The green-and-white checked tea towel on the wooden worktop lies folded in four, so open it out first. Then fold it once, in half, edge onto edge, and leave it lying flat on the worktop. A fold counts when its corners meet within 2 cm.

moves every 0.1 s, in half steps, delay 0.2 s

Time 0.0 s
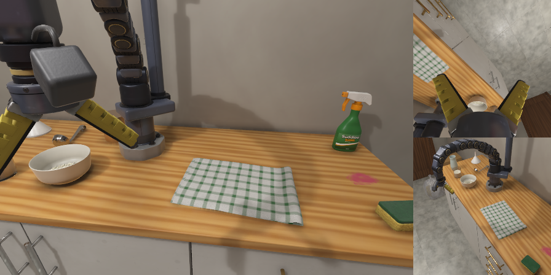C526 R465534296500600500421500438088e457473342

hold
R510500511500504500500
R530500530500510500496
R548500549500518500500
R562504562500522500496
R569508570500524500500
R573508571500526500496
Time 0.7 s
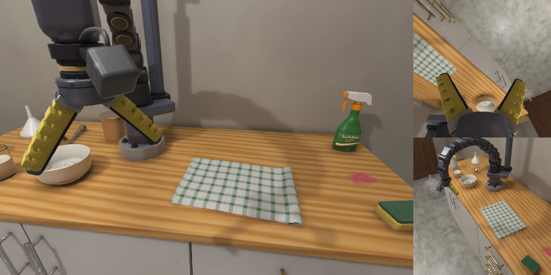C526 R472535303500600500416500447082e460469346

R572512573502526501500
R570514572500526500495
R570520572500526500500
R570526572500526500495
R571528570501524498500
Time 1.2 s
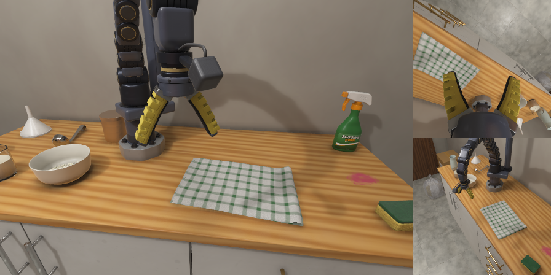C526 R492538324500600500405500468074e474464360

R570532572503524499494
R570536568500524500500
R566544568500524500494
R563552564500522500500
R561556559500522500492
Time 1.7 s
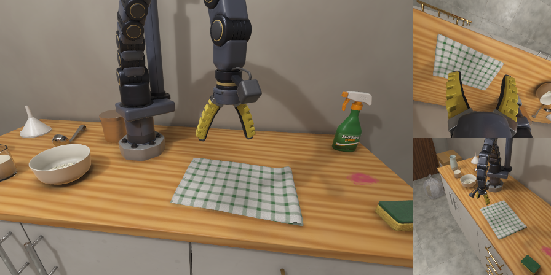C526 R511547343500600500400500491063e489466374

R555564557501520498500
R551572552501518498492
R543582544500514500500
R532590535500512500495
R521592521501508498500
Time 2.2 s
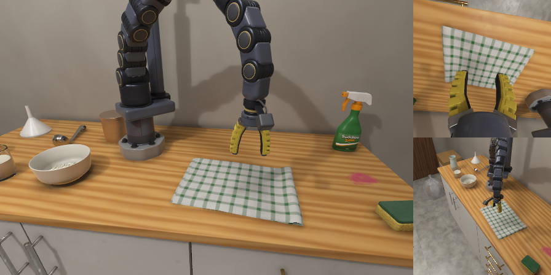C526 R527565358500600500401500510049e504477383

R508590510
R503574503
R499556502500500500500
R500534500
R500514500
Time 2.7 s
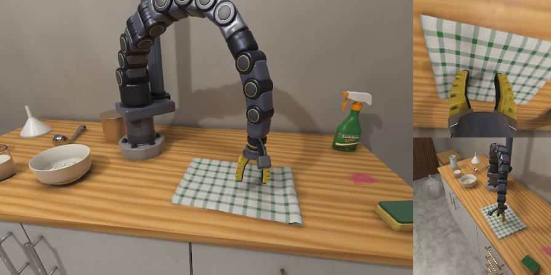C526 R531588362500600500401500515046e513495381

hold
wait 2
R500502500
R500508500
R500510500
R500510500
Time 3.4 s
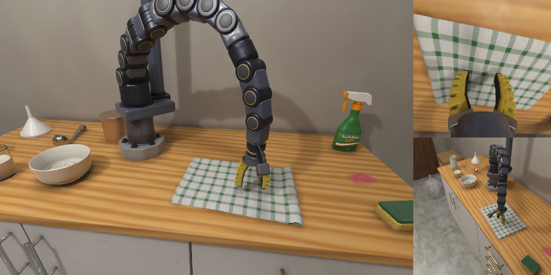C526 R531591362500600500401500515046e513499380

R500510500
R500512500
R500512500
R500512500
R500510500
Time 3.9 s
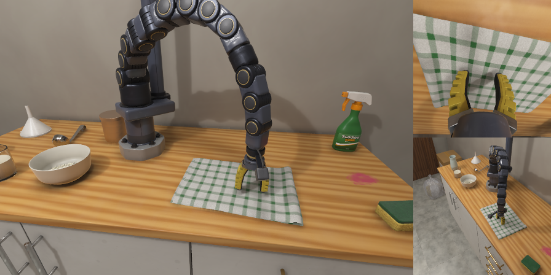C526 R531594362500600500401500515046e514502380

R500510500
R500512500
R500512500
R500512500
R500512500
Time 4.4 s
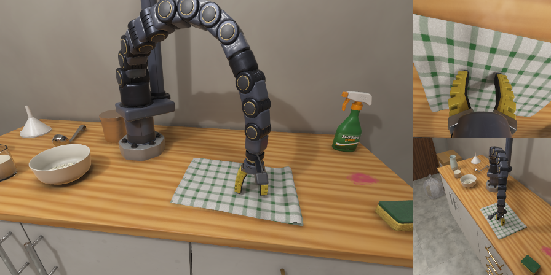C526 R531597362500600500401500515046e514504379

R500500500
hold
hold
hold
hold
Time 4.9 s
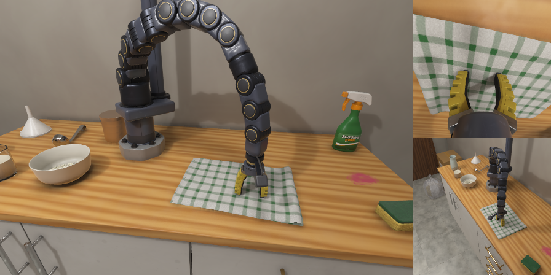C526 R531598362500600500401500515046e514505379

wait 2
R500502500
R500506500
R488506501500494500500
R471504506500482500500
R452504513499472502500
R436504519499466502500
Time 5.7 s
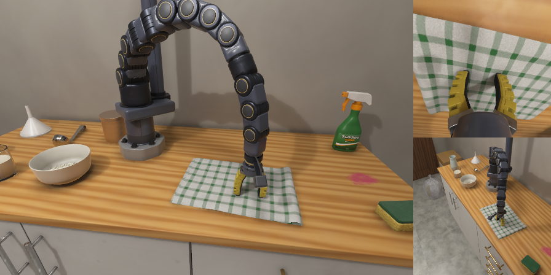C526 R529598362501600500401501512045e514505379

R427504519500462500500
R422504521501462503500
R419504522501462503500
R418504524499462502500
R417504523499466502500
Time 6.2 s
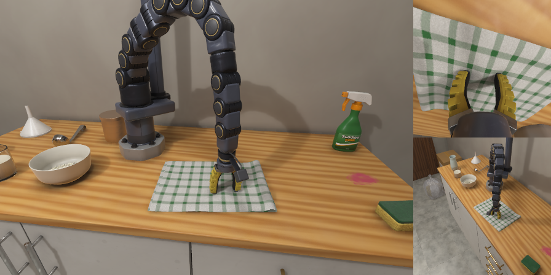C526 R512598367500600500402500479045e507501376

R417504523501468503500
R426504523501472503500
R439504518501478503500
R457504513501486503500
hold
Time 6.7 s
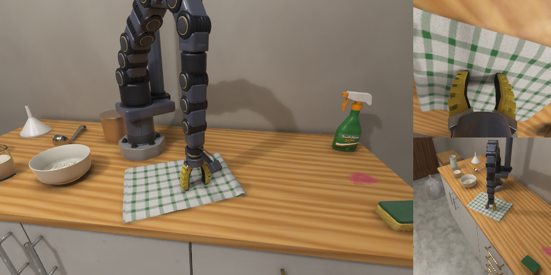C526 R492598373500600500412500452045e494500371

hold
hold
hold
R488504503
R471504506502496501500
R455504508503492503500
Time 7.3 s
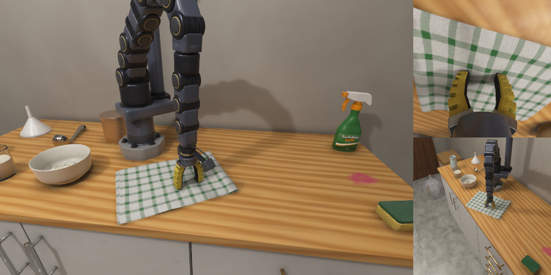C526 R488598374500600499415500448046e491500370

R445504510506490505500
R445502510510492507500
R450502508509492509500
R465502504508494506500
R484502501
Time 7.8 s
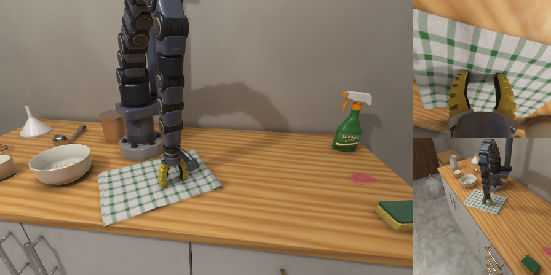C526 R476598376497600505418500443045e483500366

hold
hold
R490476493501504503490
R477454483501506503490
R457450465499510502489
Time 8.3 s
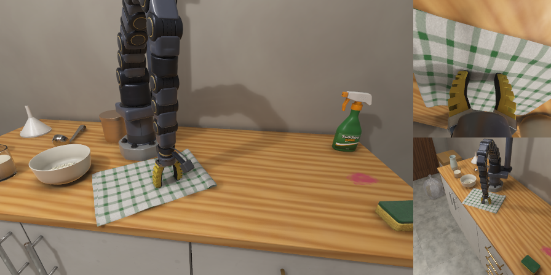C526 R473598376495600508419501441045e481501364

R439458452498512499500
R443472456495510497500
R471490478
hold
R500500500
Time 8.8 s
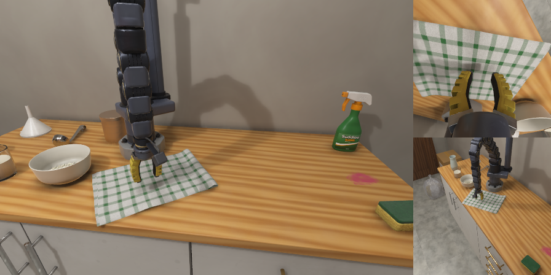C526 R461587366497600506414500449036e465489361

R500500500
R485500489498502499500
R463498470496504498500
R444498454495506497500
R431498444495508496500
R434508447495506496500
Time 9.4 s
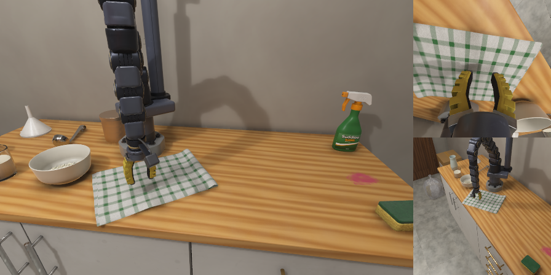C526 R457587363497600504414500450036e459488360

R446522460496506498500
R469534477
R490540489
R499532497498500499500
hold
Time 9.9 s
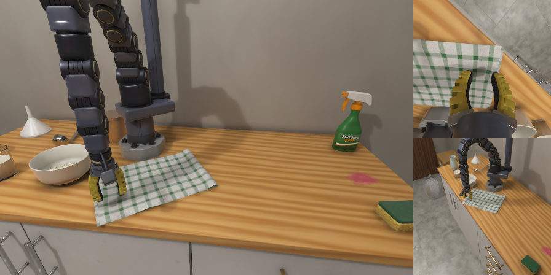C526 R442591351500600501411500455036e442492352

hold
hold
hold
R500502500
R500504500
R499508502
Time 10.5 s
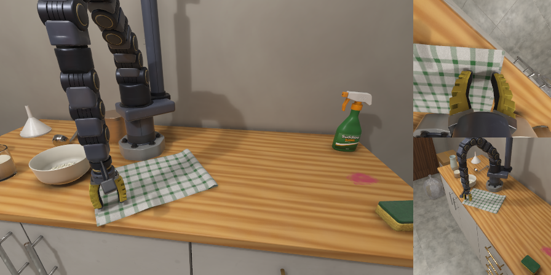C526 R442595351500600500411500455036e442496350

R499508502499500502500
R500508500
R502510501
R502512501
R500512500
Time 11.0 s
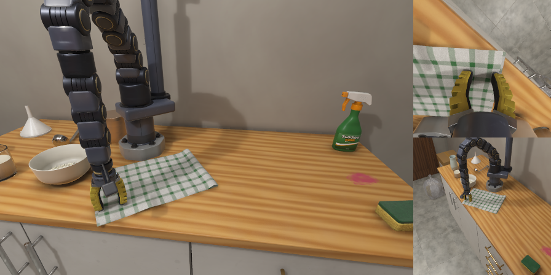C526 R442597351500600500411499455036e443498350

R500498500
hold
hold
R499502502
hold
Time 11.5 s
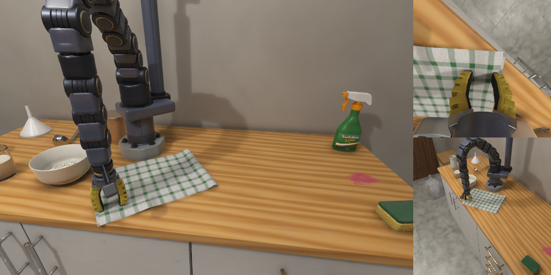C526 R442598351499600500411499455036e443499349

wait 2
R500502500500500500494
R504502502
R505502503500500500490
R505502503
R505502503501500498490
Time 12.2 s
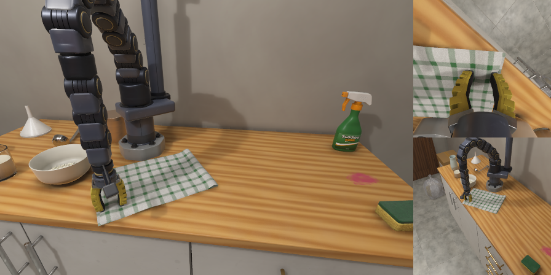C526 R442598351499600500411499455032e443499349

R505502503501500498490
R505502503500500500491
R505502503500500500491
R502502501500500500494
R500500500500500500495
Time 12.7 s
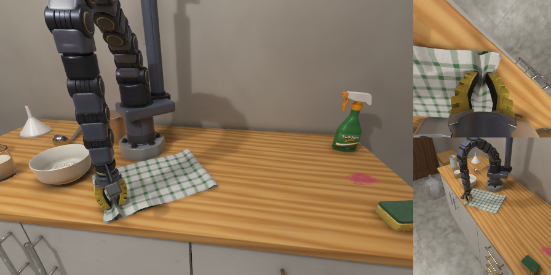C526 R443598352500600500411499455011e444499350

hold
hold
R504480500
R509458504
R511444505
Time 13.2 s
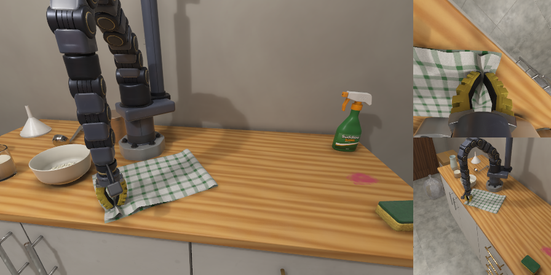C526 R443598352499600500411499455003e445499350

R511442505501500498500
R510450502
R509462504
R505478503
hold
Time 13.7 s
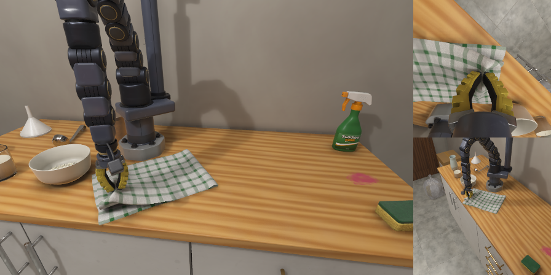C526 R446584353500600500411500455003e445486356

hold
hold
hold
R507472503
R516442508
R526422514
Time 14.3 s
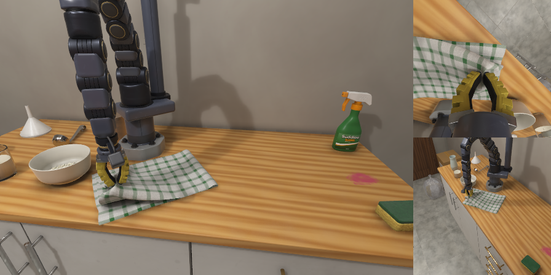C526 R447582353500600500411500455003e445483358

R535410519
R545406523
R553408524
R562414529
R568420534
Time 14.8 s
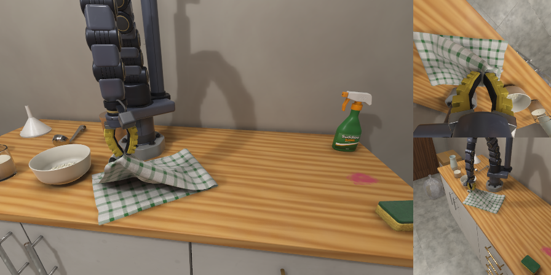C526 R455561358500600500411500455003e450465374

R575428537
R583436540500500500500
R588448543
R592460545
R595470546
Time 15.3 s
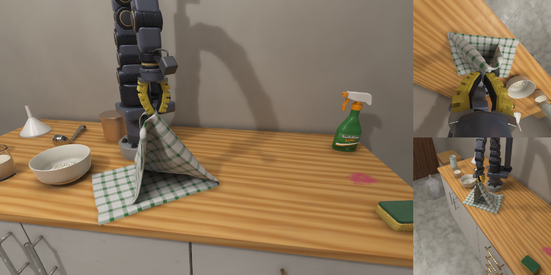C526 R474539367500600500411500454003e460451394

R599478548
R597486552
R598490550
R598498550
R598510550
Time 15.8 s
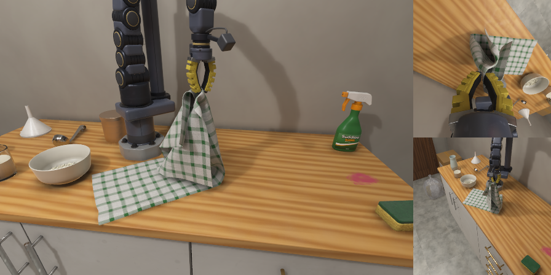C526 R500532380500600500411499455003e476449407

R596522549501500498495
R593534547
R574532536
R534518518
hold
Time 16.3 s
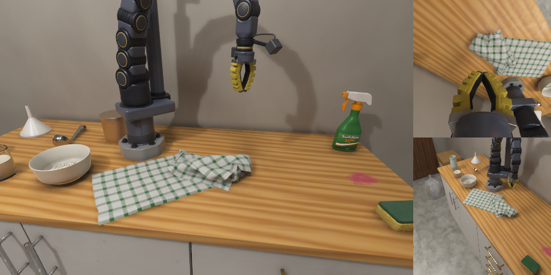C526 R527535394500600500411500455000e495456416

hold
R500500500
R500500500500500500510
R492508494500490500506
R481520484500474500507
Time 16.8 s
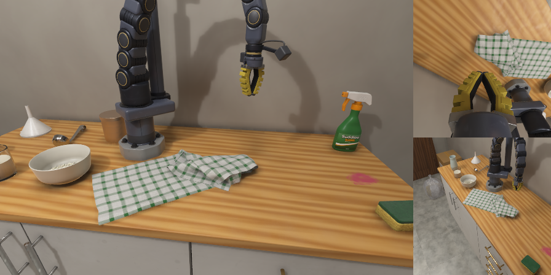C526 R531538396500600500411500455000e499458417

R473528481500466500500
R470530479500464500503
R470532479500464500500
R472532480500464500500
R472534480500464500500
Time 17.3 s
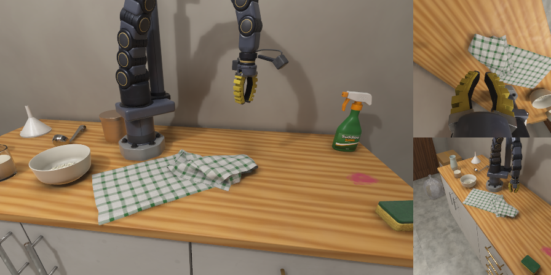C526 R526543393500600500423500436011e497459411

R472538480498464499505
R472542480500464500500
R472546480500464500504
R469554481499464502500
R472560480499464502506
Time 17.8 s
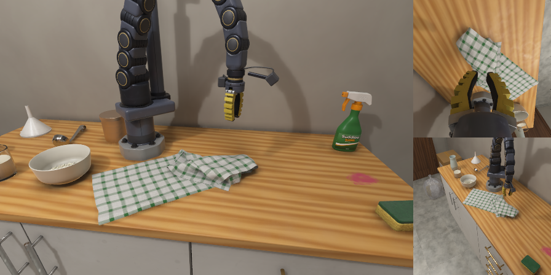C526 R518553387500600500450501414018e495463402

R474572479500466500500
R475588482498468499503
R481594489498478499500
R491590496500488500500
R496576498
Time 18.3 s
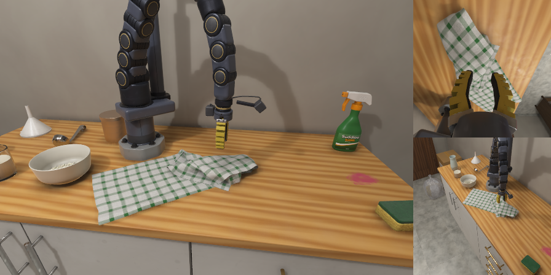C526 R511572382500600500481500402036e498476390

R498556499
R501532498
R500512500
hold
hold
